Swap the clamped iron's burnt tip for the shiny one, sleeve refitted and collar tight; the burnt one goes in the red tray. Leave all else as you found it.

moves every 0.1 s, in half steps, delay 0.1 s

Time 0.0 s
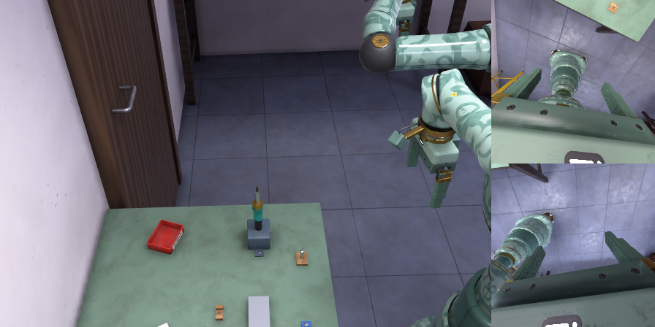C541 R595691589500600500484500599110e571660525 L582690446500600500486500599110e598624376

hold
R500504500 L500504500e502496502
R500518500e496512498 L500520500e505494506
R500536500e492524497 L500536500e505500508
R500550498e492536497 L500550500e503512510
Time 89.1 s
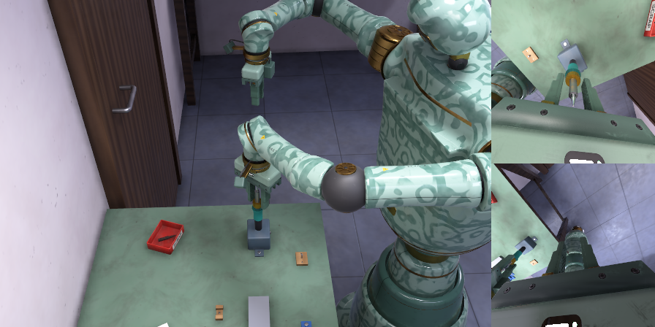C541 R500713557500600500533500594026e546667613 L500746490500600500420500559034e541676432

L500498498500496500500
L502500500500500500466
hold
hold
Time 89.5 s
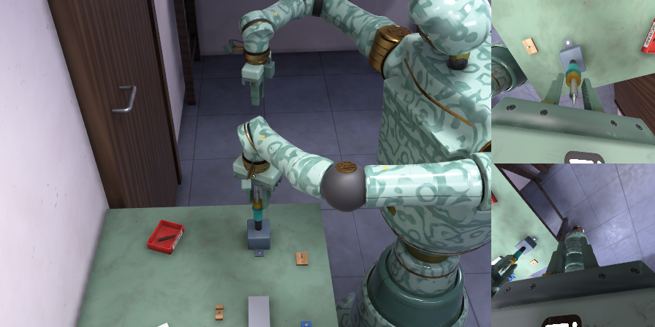C541 R500713557500600500533500594026e546667613 L500746489500600501413500550023e541676432

hold
L500500500500508500500
L500500500500544500500
L500500500500584502500
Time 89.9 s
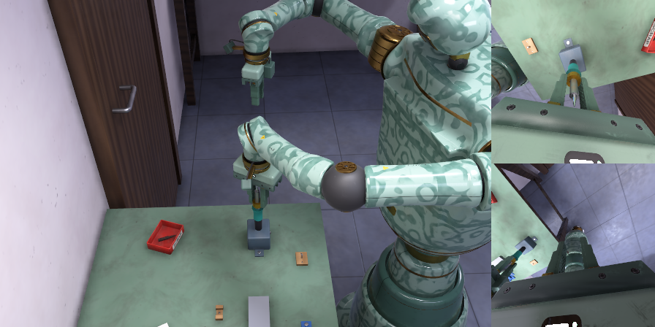C541 R500713557500600500533500594026e546667613 L500746489500600501414500552023e541676432

L500500500500604502500
L500500502498608500500
L498500502500610500500e502514502
L498500504500610502500
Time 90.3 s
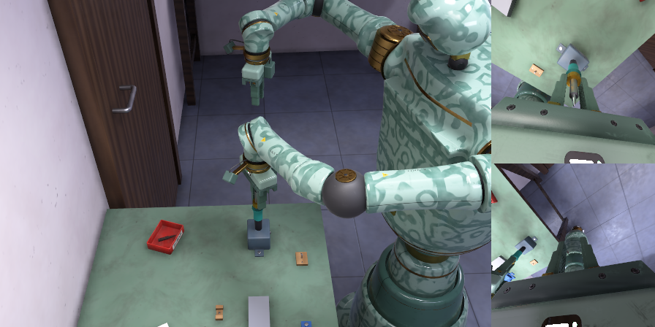C541 R500713557500600500533500594026e546667613 L500746489500600500465500594023e541680431

L498500504500610502500
L498500506500608500500
L498500508500608500500
L498500508500610502500
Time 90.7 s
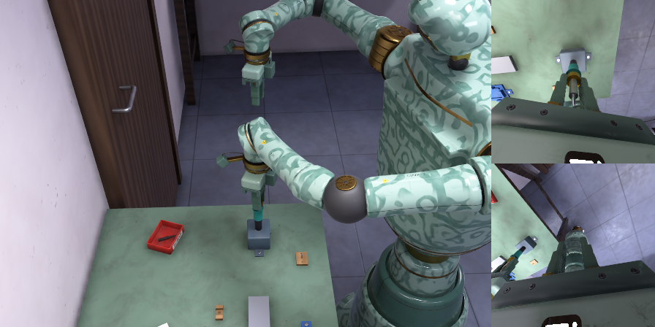C541 R500713557500600500533500595026e546667613 L500746488500600500542500591023e542683431

L498500510502610502500
L498500510502612500500
L499500512502610500500
L499500512502610500500
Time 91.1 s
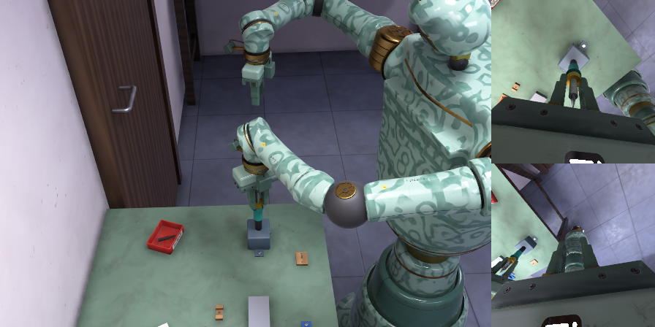C541 R500713557500600500533500594026e546667613 L499746488500600499594500535023e543687431

L501500512502610500500
L503500512502610500500
L503500512502610500500
L505500512502608500500
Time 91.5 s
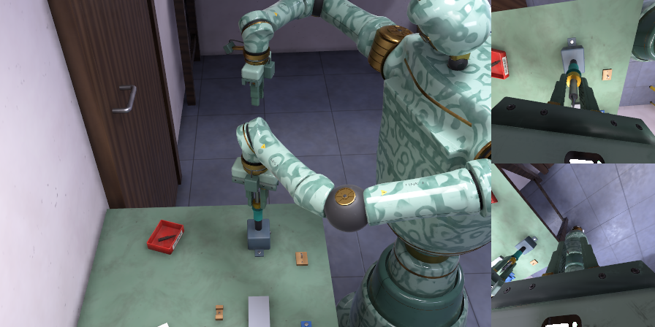C541 R500713557500600500533500594026e546667613 L499746488500600499591500458023e543690432

L505500512502608498500
L505498512502610498500
L508498510502610498500
L508498510502610498500
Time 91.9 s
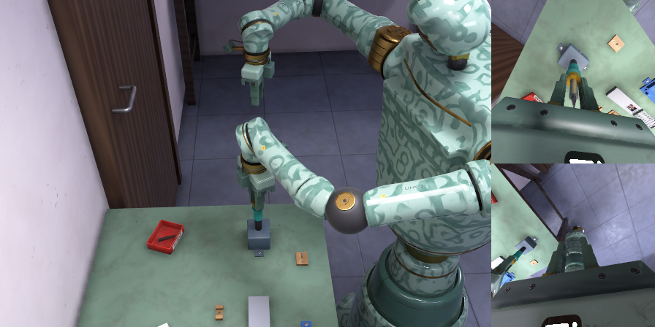C541 R500713557500600500533500594026e546667613 L498746488499600500535500406023e544693433

L508498508500612498500
L508498508500610498500
L508498506500608498500
L506498506500610500500
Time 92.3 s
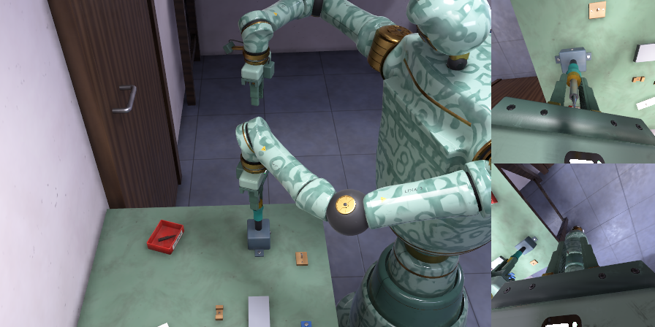C541 R500713557500600500533500594026e546667613 L498746489500600500459500409023e545696434

L506498504500610500500
L506498504500602500500
L504498502500566500500
L504498502500526500500
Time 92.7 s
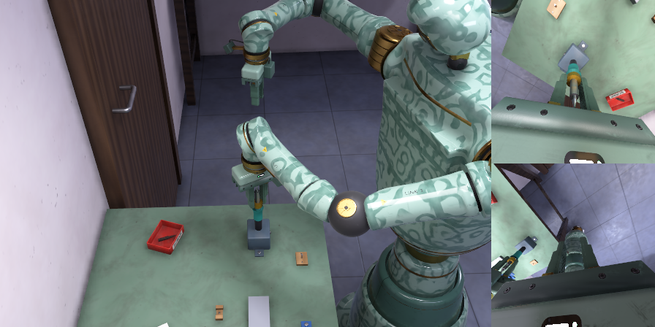C541 R500713557500600500533500594026e546667613 L499746489500600500407500464023e546698435

L502498502
hold
hold
L502498502500500500511
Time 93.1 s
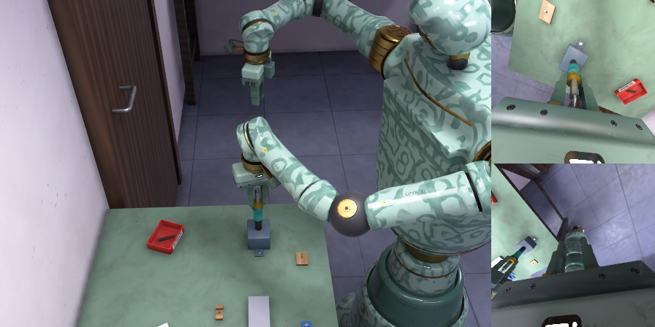C541 R500713557500600500533500594026e546667613 L499746489500600500403500475023e546698435

hold
hold
hold
L500500498500492500500
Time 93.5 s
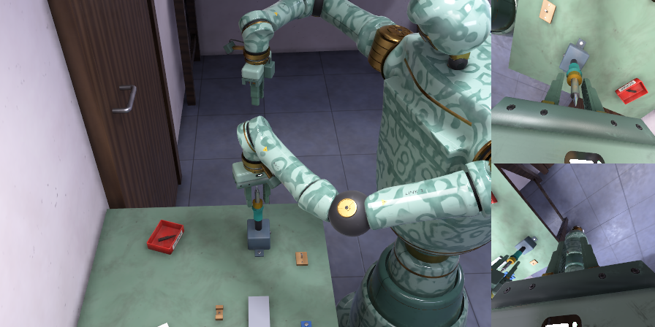C541 R500713557500600500533500594026e546667613 L499746490500600500403500475034e546698436

L502500498500456500500
L502498500500416500500
L502498500500396500500
L502500500502394500500
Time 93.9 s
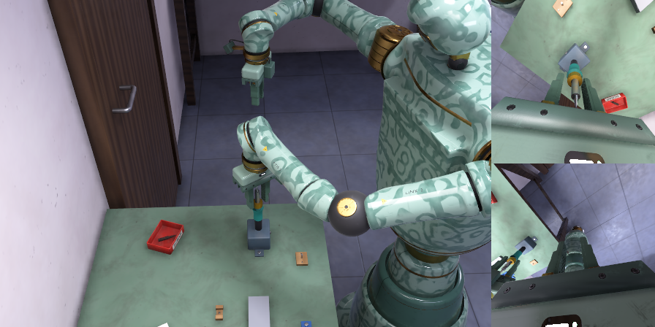C541 R500713557500600500533500594026e546667613 L499746490500600500421500439034e546697435

L500500500502392500500e494484492
L500500500500390498500
L500498498500390498500
L502498500500392500500
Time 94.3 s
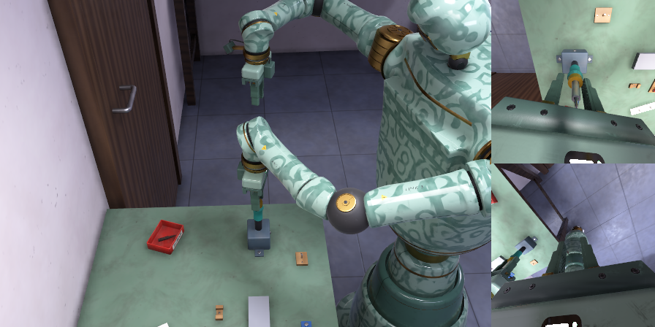C541 R500713557500600500533500594026e546667613 L499746490500600500487500401034e545694434

L502498500500392500500
L502500500500392500500
L502500498500392500500
L502498498500392500500
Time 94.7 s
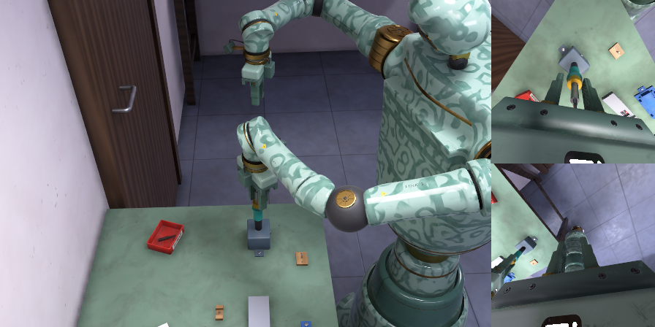C541 R500713557500600500533500594026e546667613 L499746490500600500561500420034e544692433

L500498500500390500500
L500498500502390500500
L502500500502390500500
L502500498500392500500
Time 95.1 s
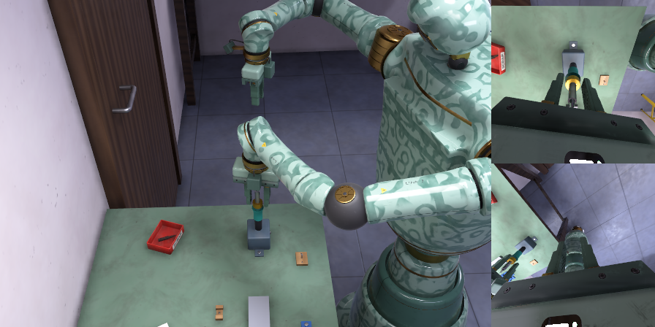C541 R500713557500600500533500594026e546667613 L499746490499600501599501487034e543689432

L502498500500392498500
L502498500502392498500
L500498500502390500500
L500500498500392500500
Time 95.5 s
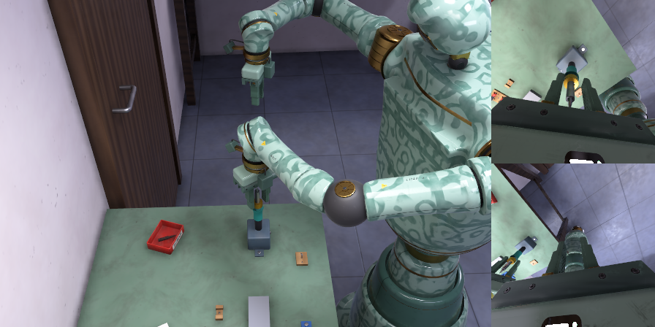C541 R500713557500600500533500594026e546667613 L499746489500600501579500561034e542686432

L502500500500392500500
L502498500500392500500
L502498500500392500500
L500498500502390500500
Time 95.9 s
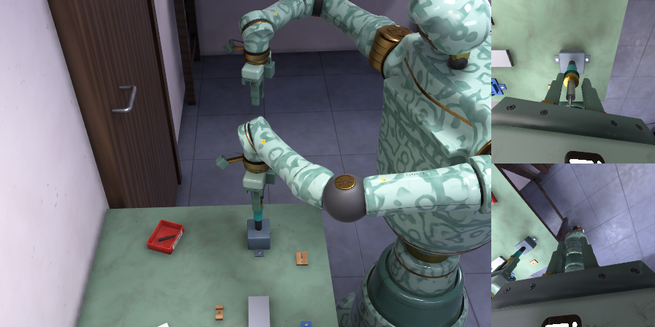C541 R500713557500600500533500594026e546667613 L499746489500600500513500599034e542683432

L502500500502392500500
L500500498502392500500
L502500500502392500500
L502498500502398500500e496474504
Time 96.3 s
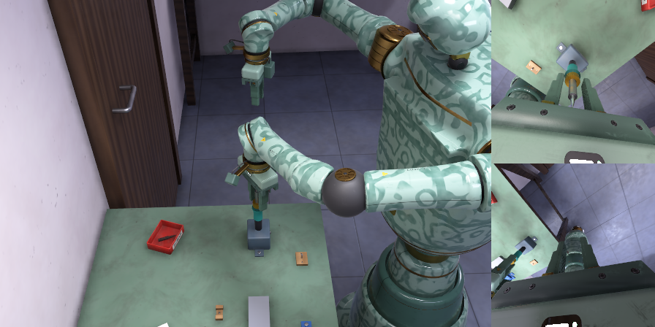C541 R500713557500600500533500594026e546667613 L499746489500600500439499579034e541679432

L502498500500436498500
L500498500500474500500
L500500500500496500500
L500498498500500500466
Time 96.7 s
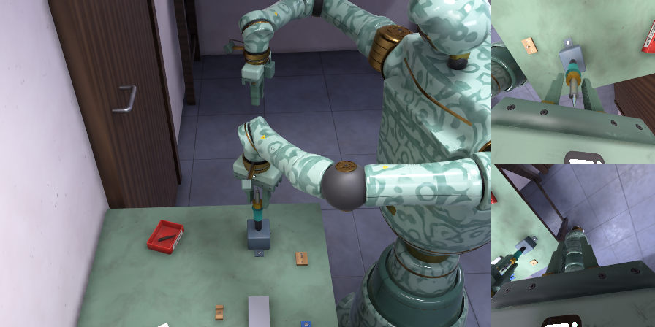C541 R500713557500600500533500594026e546667613 L500746490500600500413500550034e541676432

hold
hold
hold
L500498500500508500500
L500498500500544500500
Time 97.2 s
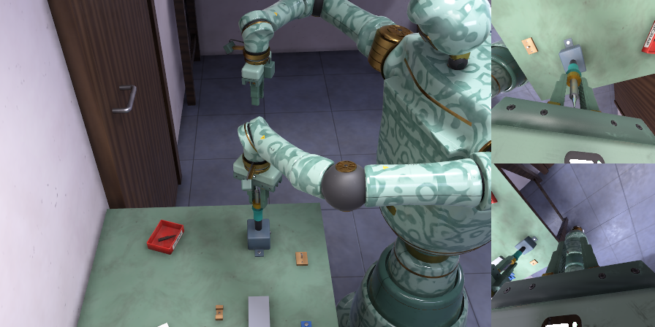C541 R500713557500600500533500594026e546667613 L500746489500600500413500550023e541676432

L500498500500584500500
L500498500500604500500
L498498500500610502500
L498498502500612502500
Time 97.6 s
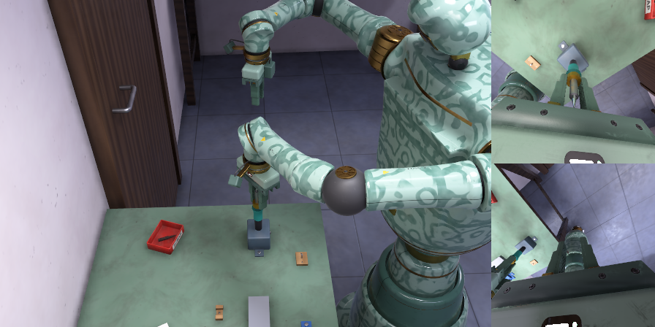C541 R500713557500600500533500594026e546667613 L500746489500600500447500585023e541679431

L498498504500610502500
L496498504500610502500
L496498506500610502500
R500500502 L496498508500610502500
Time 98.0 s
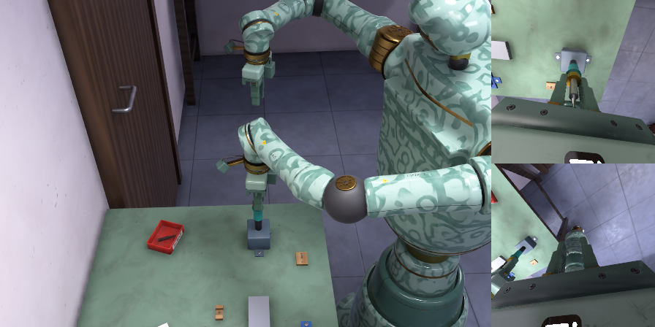C541 R500713557500600500533500595026e546667613 L500746489500600500523500597023e542683431

L498498508500612502500
L498498510500610502500
L498498510500610500500
L499498512502610500500
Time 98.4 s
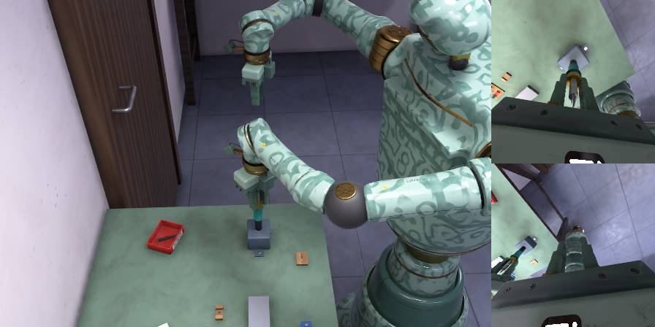C541 R500713557500600500533500595026e546667613 L499746488500600500585500553023e543687431

L499498512502612500500
L501498514502610500500
L501498514502610500500
L503498514504610500500
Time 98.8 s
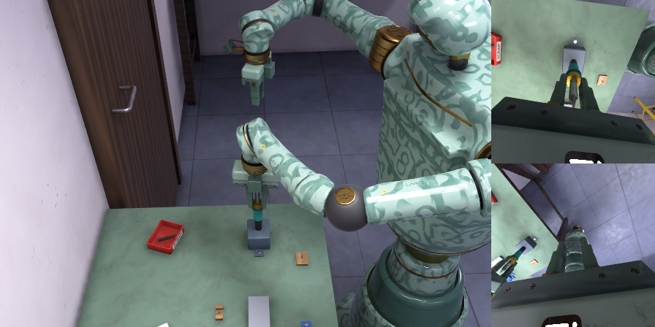C541 R500713557500600500533500594026e546667613 L499746488500600499597500477023e543690432

L503498512504612500500
L505498512502612498500
L505498512502612498500
L507498512502610498500
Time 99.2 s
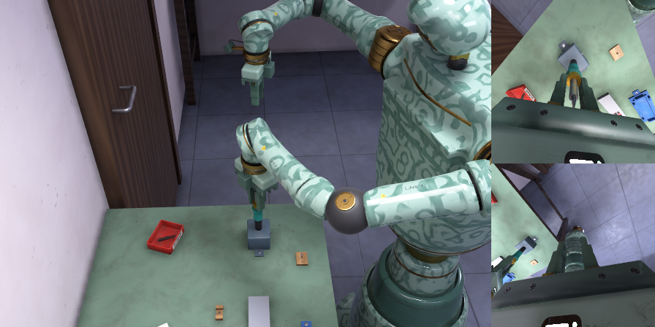C541 R500713557500600500533500594026e546667613 L498746488499600499553500415023e544693433

L508498510502610498500
L508498508502610498500e502504504
L508498508500610498500
L508498506500612498500
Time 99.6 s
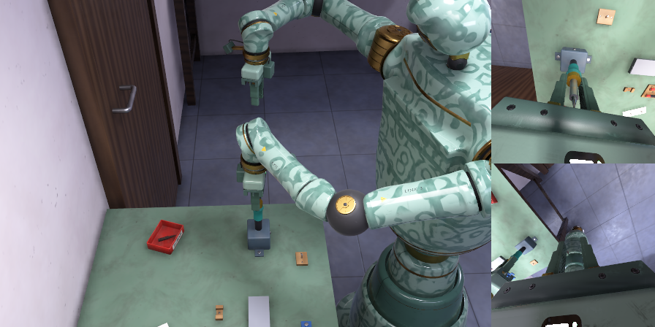C541 R500713557500600500533500594026e546667613 L498746489499600500478500403023e545695434

L506498506500612498500
L506498504500610498500
L504498504500602500500
L504498502500566500500
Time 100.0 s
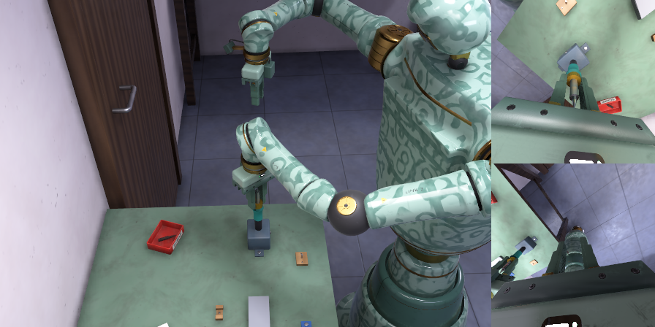C541 R500713557500600500533500594026e546667613 L498746489500600500415500447023e546697435

L502498502500528500500
hold
hold
hold
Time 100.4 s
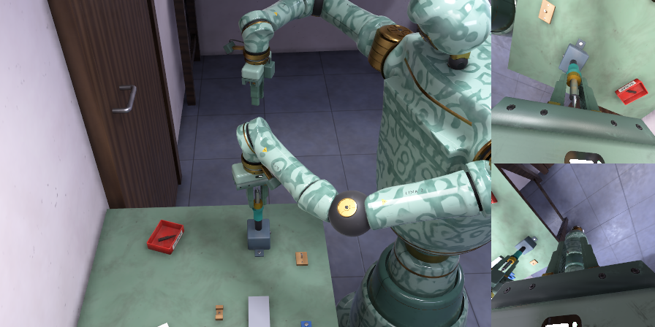C541 R500713557500600500533500594026e546667613 L499746489500600500403500475023e546698435

hold
L502498502500500500511
hold
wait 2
L500498498500476500500
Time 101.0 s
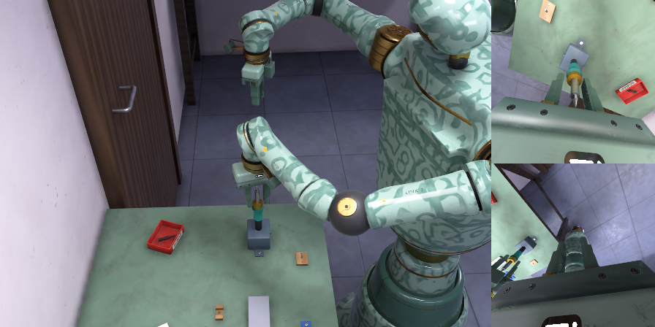C541 R500713557500600500533500594026e546667613 L499746490500600500403500475034e546697436

L500498498500434500500
L502500498500404500500
L502500500500392500500
L502500500502390500500
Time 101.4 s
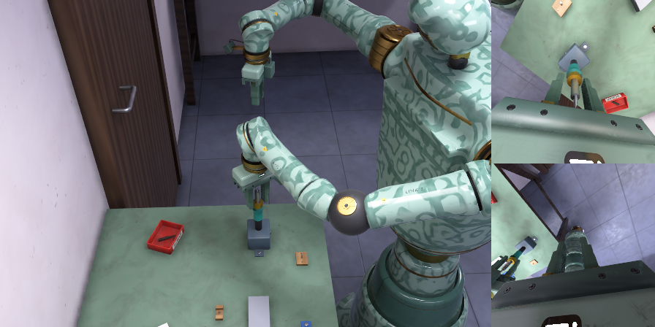C541 R500713557500600500533500594026e546667613 L499746490500600500420500439034e546697435

L502498500502392500500
L502498500500390500500
L500500500500392498500
L500500500500390498500
